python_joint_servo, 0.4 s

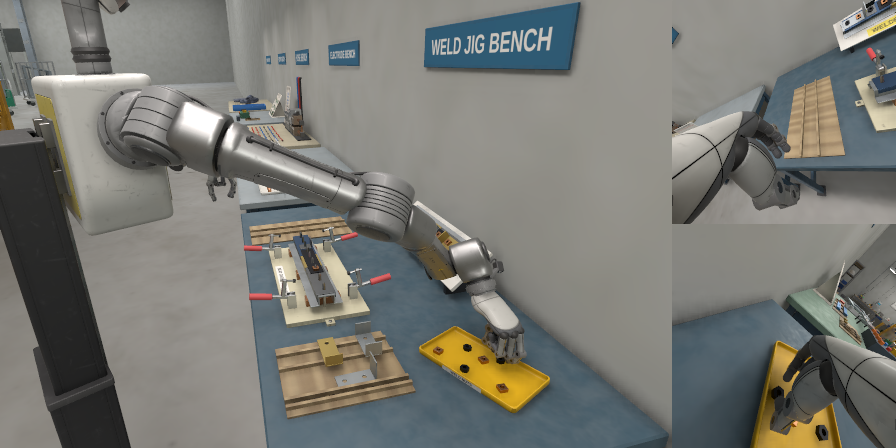R joints 52 49 -89 56 60 -74 138, 639 -573 15, 0 0 -100, -26 -97 0, 13, tips 16 30 122, 17 72 124, 7 47 80, -11 43 71. L joints -9 82 -20 122 35 -45 57, 493 500 186, 0 0 -100, -100 -8 0, 50, tips 13 -18 134, 26 -83 136, 7 -84 136, -11 -44 71. Torso joints 915. Base. Camera -136 -964 649, 58 73 -36, 77 -63 -3
right.servo_j([0.916, 0.852, -1.559, 0.971, 1.052, -1.296, 2.406])
right.gripper.move(0.013)
right.move_thumb(0.016, 0.030, 0.122)
right.move_index(0.017, 0.072, 0.124)
right.move_middle(0.007, 0.047, 0.080)
right.move_ring(-0.011, 0.043, 0.071)
left.servo_j([-0.158, 1.424, -0.346, 2.133, 0.603, -0.792, 0.993])
left.gripper.move(0.050)
left.move_thumb(0.013, -0.018, 0.134)
left.move_index(0.026, -0.083, 0.136)
left.move_middle(0.007, -0.084, 0.136)
left.move_ring(-0.011, -0.044, 0.071)
torso.move(0.915)
base.move(0.000, 0.000, 0.000)

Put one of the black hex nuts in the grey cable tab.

right.servo_j([0.899, 0.809, -1.561, 0.902, 1.048, -1.266, 2.392])
left.servo_j([-0.156, 1.424, -0.347, 2.133, 0.603, -0.793, 0.993])
left.move_ring(-0.010, -0.043, 0.071)
